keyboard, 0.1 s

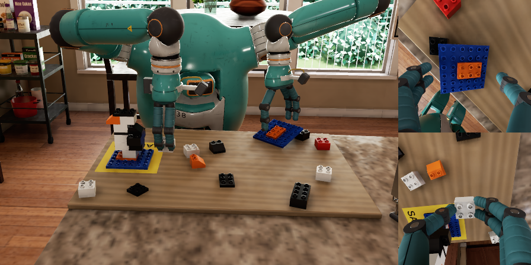R -64 339 791, 0 100 -1, -10 -1 -100, 25, tips 0 -21 144, 12 22 146, -12 22 146. L 214 373 1008, 7 99 -8, -71 -1 -70, 104, tips 0 61 145, 12 -60 147, -12 -60 147. Base. Camera 438, 0 38 93, 100 -1 0

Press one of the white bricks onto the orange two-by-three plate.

R> x15 L> a1 f3 i1 j1 z4
